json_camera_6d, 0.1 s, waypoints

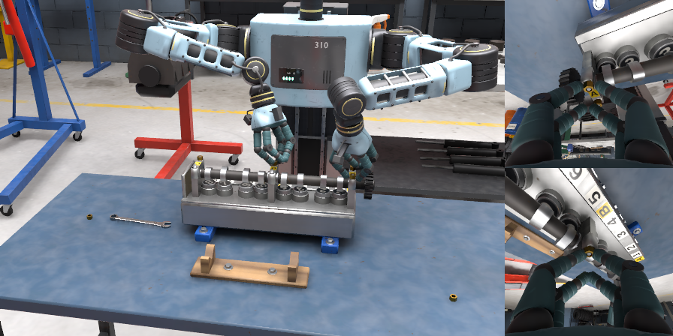R 65 -22 1328, 27 96 8, 78 -26 57, 6, tips 19 -11 129, 19 12 131, -19 4 128, -19 -5 128. L 243 4 1278, 21 68 70, -86 -21 46, 16, tips 20 16 129, 19 -16 131, -19 -10 128, -19 8 128. Base. Camera 1516, -1 -91 -41
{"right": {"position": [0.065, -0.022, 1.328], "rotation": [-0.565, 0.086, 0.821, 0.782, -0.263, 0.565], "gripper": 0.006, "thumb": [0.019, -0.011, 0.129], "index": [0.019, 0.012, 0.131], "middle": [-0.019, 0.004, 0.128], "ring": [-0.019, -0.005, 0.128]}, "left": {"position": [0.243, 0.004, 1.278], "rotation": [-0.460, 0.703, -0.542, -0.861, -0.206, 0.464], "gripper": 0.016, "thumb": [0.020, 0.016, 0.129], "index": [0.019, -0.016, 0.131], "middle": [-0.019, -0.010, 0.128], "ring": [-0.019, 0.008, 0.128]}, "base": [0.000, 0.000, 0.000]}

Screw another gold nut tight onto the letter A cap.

{"right": {"position": [0.063, -0.021, 1.329], "rotation": [-0.406, 0.042, 0.913, 0.893, -0.193, 0.406], "gripper": 0.000, "thumb": [0.019, 0.014, 0.114], "index": [0.019, -0.029, 0.098], "middle": [-0.019, -0.029, 0.100], "ring": [-0.019, 0.028, 0.101]}, "left": {"position": [0.243, 0.002, 1.277], "rotation": [-0.452, 0.697, -0.557, -0.868, -0.199, 0.455], "gripper": 0.014, "thumb": [0.020, 0.013, 0.129], "index": [0.019, -0.016, 0.130], "middle": [-0.019, -0.010, 0.128], "ring": [-0.019, 0.008, 0.128]}, "base": [0.000, 0.000, 0.001]}
